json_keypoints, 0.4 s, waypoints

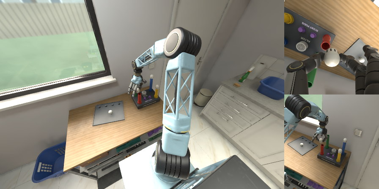R 716 -116 282, -2 6 -100, -43 90 6, 36, tips 0 -31 175, 30 96 176, 0 29 177, -30 94 177. Base. Camera 14 167 939, 65 -31 -69, -43 -90 0
{"arm": {"points": [718.3, -122.7, 402.2, 728.2, -141.0, 280.7, 704.2, -90.2, 284.1], "thumb": [0.0, -30.9, 175.2], "index": [30.3, 95.8, 176.2], "middle": [0.0, 28.8, 177.4], "ring": [-30.3, 94.4, 176.5]}, "base": [0.0, 0.0, 0.000]}

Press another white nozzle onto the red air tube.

{"arm": {"points": [720.4, -143.1, 398.3, 727.0, -155.3, 277.3, 709.2, -117.5, 279.7], "thumb": [0.0, 2.0, 161.6], "index": [30.3, 95.7, 176.3], "middle": [0.0, -20.6, 152.0], "ring": [-30.3, 94.3, 176.6]}}
